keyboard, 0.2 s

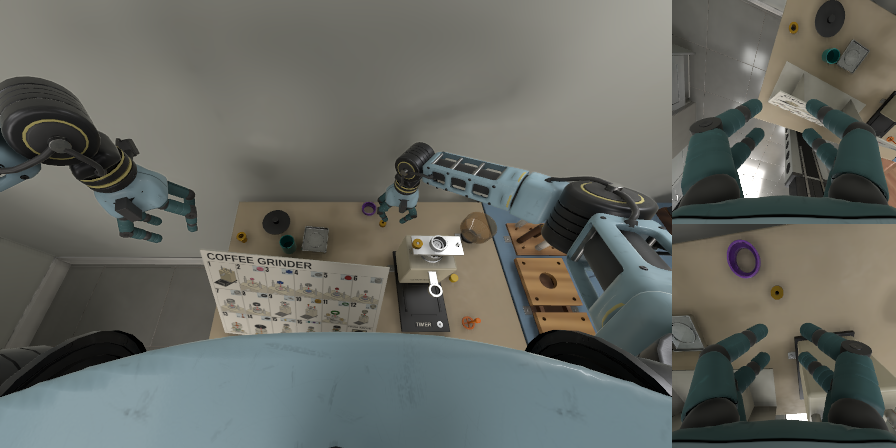R 175 644 376, -1 100 -2, 99 0 -12, 33, tips 18 -24 131, 19 25 131, -19 25 131, -19 -25 131. L -297 399 213, 0 100 0, 94 0 35, 44, tips 19 30 131, 19 -30 131, -19 -31 131, -19 30 131. Base. Head 0 62. Camera 1524, 0 88 47, 100 0 0

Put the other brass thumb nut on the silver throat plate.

R> a1 f34 w9 q6
